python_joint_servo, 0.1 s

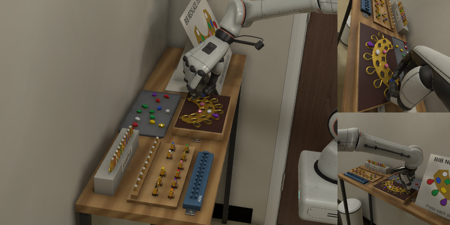R joints 24 -4 115 21 69 -120, 530 -77 893, 13 -11 -98, 58 81 -1, 0, tips 24 52 155, 26 79 157, 9 62 94, -14 59 84, -31 58 76. Torso joints 319. Base. Camera 338 1573 1685, 16 -87 -46, -98 -19 4
arm.servo_j([0.426, -0.071, 2.006, 0.373, 1.208, -2.087])
arm.gripper.move(0.000)
arm.move_thumb(0.024, 0.052, 0.155)
arm.move_index(0.026, 0.079, 0.157)
arm.move_middle(0.009, 0.062, 0.094)
arm.move_ring(-0.014, 0.059, 0.084)
arm.move_little(-0.031, 0.058, 0.076)
torso.move(0.319)
base.move(0.000, 0.000, 0.000)

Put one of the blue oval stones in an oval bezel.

arm.servo_j([0.426, -0.062, 2.005, 0.375, 1.200, -2.080])
arm.move_thumb(0.025, 0.055, 0.153)
arm.move_index(0.026, 0.077, 0.155)
arm.move_middle(0.009, 0.062, 0.096)
arm.move_ring(-0.014, 0.058, 0.085)
arm.move_little(-0.030, 0.057, 0.077)
